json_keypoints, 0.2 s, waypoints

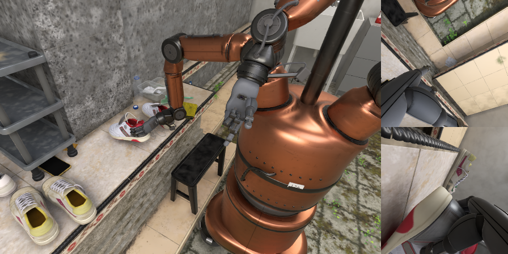R 125 -645 86, 12 -89 -43, 99 12 1, 61, tips 13 -1 105, 18 74 106, 4 72 106, -10 69 103. L 394 -116 492, 92 21 -33, 24 34 91, 77, tips 13 11 103, 16 -123 77, 4 -34 54, -8 -31 49. Camera 738 -45 779, -69 -36 -62, -49 87 5
{"right": {"points": [111.1, -537.3, 138.2, 84.5, -649.5, 85.8, 165.2, -639.6, 86.7], "thumb": [13.1, -0.9, 105.4], "index": [17.6, 74.0, 105.7], "middle": [4.1, 71.9, 106.2], "ring": [-10.2, 68.8, 102.8]}, "left": {"points": [283.2, -141.3, 530.6, 405.7, -100.0, 535.4, 382.0, -132.7, 447.6], "thumb": [12.6, 10.6, 103.2], "index": [15.9, -123.5, 77.5], "middle": [4.1, -33.8, 53.8], "ring": [-7.9, -31.4, 49.1]}}

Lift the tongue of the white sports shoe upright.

{"right": {"points": [110.7, -536.4, 126.5, 91.4, -647.9, 74.5, 157.5, -639.8, 75.2], "thumb": [10.3, 33.2, 104.5], "index": [17.3, 46.1, 101.4], "middle": [4.6, 57.8, 103.1], "ring": [-9.8, 62.6, 101.8]}, "left": {"points": [283.0, -141.1, 530.7, 405.5, -99.7, 535.4, 381.9, -132.4, 447.8], "thumb": [12.6, 10.3, 103.3], "index": [15.9, -124.3, 76.2], "middle": [4.1, -33.8, 53.7], "ring": [-7.9, -31.4, 49.0]}}
